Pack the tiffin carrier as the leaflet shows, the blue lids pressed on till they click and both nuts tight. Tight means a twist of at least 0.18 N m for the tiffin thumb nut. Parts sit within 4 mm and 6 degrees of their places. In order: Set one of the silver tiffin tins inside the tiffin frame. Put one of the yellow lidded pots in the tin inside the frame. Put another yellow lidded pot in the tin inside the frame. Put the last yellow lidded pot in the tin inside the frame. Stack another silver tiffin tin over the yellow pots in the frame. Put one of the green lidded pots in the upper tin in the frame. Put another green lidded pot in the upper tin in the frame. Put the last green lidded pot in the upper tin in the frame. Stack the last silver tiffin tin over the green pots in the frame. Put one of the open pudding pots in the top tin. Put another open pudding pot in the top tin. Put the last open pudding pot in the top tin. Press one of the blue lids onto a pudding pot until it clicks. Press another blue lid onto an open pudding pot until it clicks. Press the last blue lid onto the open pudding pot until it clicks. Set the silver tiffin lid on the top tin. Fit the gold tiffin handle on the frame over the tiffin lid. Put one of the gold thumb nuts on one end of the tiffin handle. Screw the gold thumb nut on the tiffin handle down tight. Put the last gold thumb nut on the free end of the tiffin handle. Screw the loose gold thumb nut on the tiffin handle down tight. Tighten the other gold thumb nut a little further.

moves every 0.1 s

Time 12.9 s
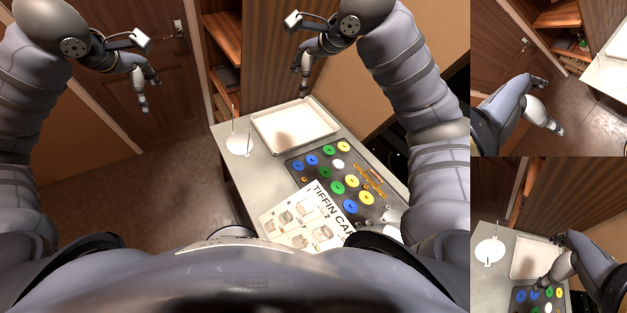C560 R545572357501600500499500600096t515488623i521606624m504606625r487607622l472604602e606566302 L439573343500600500501500400096t515512623i521394624m504394625r487393622l472396602e378568287

hold
hold
hold
B500500500
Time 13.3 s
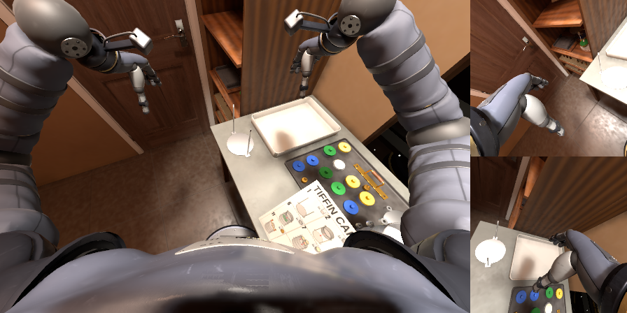C560 R545572358500600500499500600096t515488623i521606624m504606625r487607622l472604602e606566301 L439573343500600500501500400096t515512623i521394624m504394625r487393622l472396602e379568287

Ri501500500r500492501l500499501
Ri502500500m501500500r500462496l502480507
Rm502500500r502437471l505448499
Ri502500500m502500500r502445450l507437471
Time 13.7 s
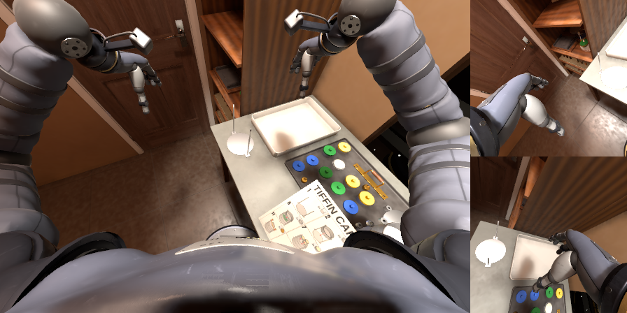C559 R545572358500600500499500600096t515488623i522605624m504606625r487582621l473593607e606566301 L439573343500600500501500400096t515512623i521394624m504394625r487393622l472396602e379568287

Rr502472451l505457452
Rr501495472
Rl501500484
Rr500501497l501500498
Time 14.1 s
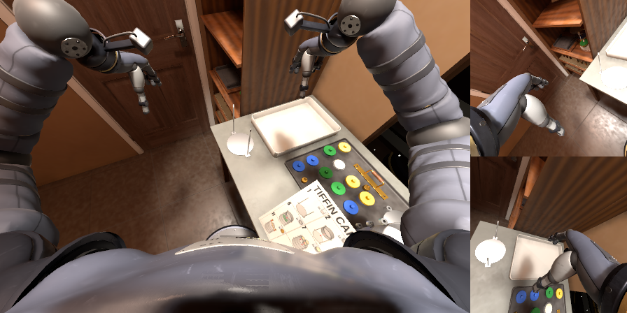C560 R545572357500600500499500600096t515488623i524605624m506606625r490540568l478539562e606566301 L439573343500600500501500400096t515512623i521394624m504394625r487393622l472396602e379568287

R506500501t500508501i500489501m500492500r500500498l500500497 L497495500
R518500502501498500500t500512501i500485501m500488500 L490485501e492485495
R532500503501496500500t500512501i500487500m500488500 L478478501e485478487
R544500502502495500500t500512500i500489500m500488500 L463477500
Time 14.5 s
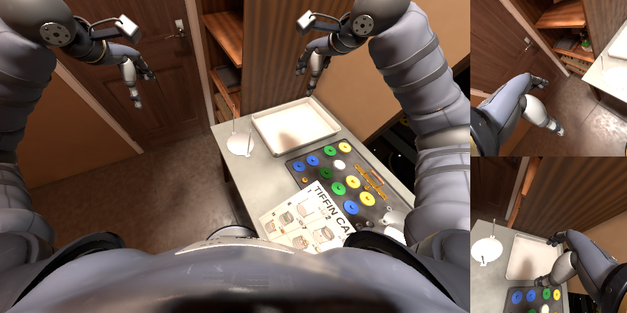C560 R552572358501600501496500600080t515499624i524591625m506596625r490540566l478539560e611566296 L434568344500600500501500400096t515512623i521394624m504394625r487393622l472396602e376563284

R551501500502494501500t500513500i500488500m500488500 L452481499
R553502498502492501500t500513500i500487500m500488500 L446485498
R553503494503491501500t500512500i500488500m500488500 L445490495
R553503490504490501500t500511500i500490500m500488500 L447493493
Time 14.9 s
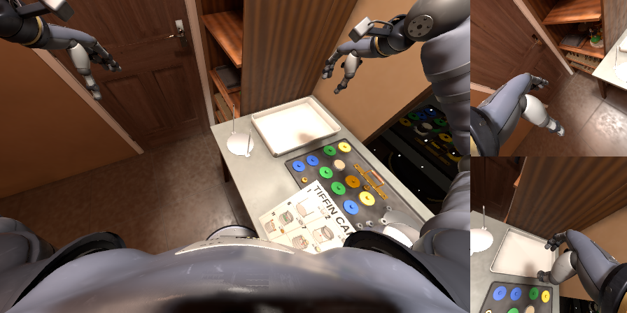C560 R574573358499600504485496599051t515513624i524577625m506581625r490540566l478539560e625566279 L413562343500600500501500400096t515512623i521394624m504394625r487393622l472396602e367558270

R553504485504488501500t500510500i500495500m500489500 L456496492
R552506480504487502500t500502500i500497500m500495500 L468497492
R549507476504487502500t500502500m500497500 L481499495
R546508472504487502500i500498500 L492500498
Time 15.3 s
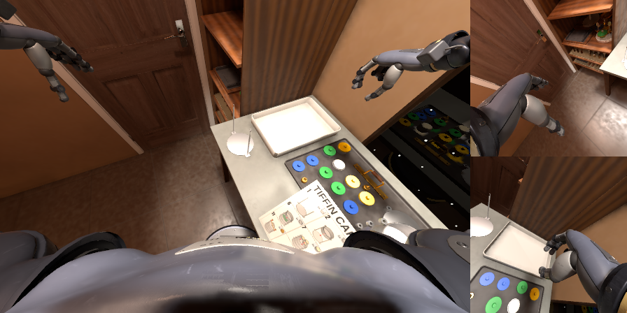C559 R596575350496599509467490594037t515520624i524571625m506572625r490540566l478539560e635557254 L398560340500600500501500400096t515512623i521394624m504394625r487393622l472396602e362555258

R542508468503486502500t501510498i499494499m500494498r500500498l501501498e506436439 L498501500
R539508464503486502500t500502500i500498500m500498500r501500500l501500500e497441449
R537508461504487503500t501509498i499496499m500496499r500500499l501501499e493460456
R534510458504487504500t499497501i500503501m500503501r500500501l500500501
